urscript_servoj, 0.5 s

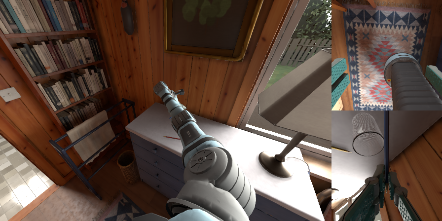R joints 47 51 51 -9 -102 -77, 313 -707 206, -32 -58 -75, 63 -72 28, 6. L joints 65 0 45 0 -110 0, 552 212 165, 0 0 -100, 0 -100 0, 120. Torso joints 458. Camera 65 -76 664, 41 -70 -58, -86 -51 0
servoj([0.8168, 0.8921, 0.8935, -0.1490, -1.7782, -1.3498]) # right
rq_move(243) # right
servoj([1.1424, 0.0002, 0.7824, 0.0009, -1.9254, 0.0008]) # left
rq_move(0) # left
set_torso([0.458])

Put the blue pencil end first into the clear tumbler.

servoj([0.4997, 1.0066, 1.2283, -0.1740, -1.8115, -1.7695]) # right
rq_move(255) # right
servoj([1.1444, 0.0004, 0.7770, 0.0006, -1.9219, 0.0006]) # left
